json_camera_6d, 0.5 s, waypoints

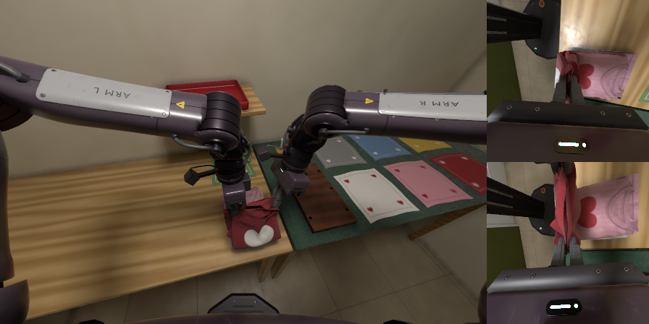R 94 112 470, -24 83 49, -23 -54 81, 7. L -25 133 452, 4 82 57, -22 -55 81, 6. Base. Head 0 45. Camera 642, 0 -70 -71
{"right": {"position": [0.094, 0.112, 0.470], "rotation": [-0.943, -0.086, -0.321, -0.225, -0.544, 0.808], "gripper": 0.007}, "left": {"position": [-0.025, 0.133, 0.452], "rotation": [-0.974, 0.159, -0.162, -0.224, -0.547, 0.807], "gripper": 0.006}, "base": [0.000, 0.000, 0.000], "head": [0.001, 0.787]}

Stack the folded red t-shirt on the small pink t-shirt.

{"right": {"position": [0.066, 0.095, 0.603], "rotation": [-0.946, -0.095, -0.308, -0.221, -0.504, 0.835], "gripper": 0.005}, "left": {"position": [-0.053, 0.116, 0.585], "rotation": [-0.972, 0.167, -0.165, -0.228, -0.502, 0.834], "gripper": 0.005}, "base": [0.000, 0.000, 0.000], "head": [0.000, 0.787]}
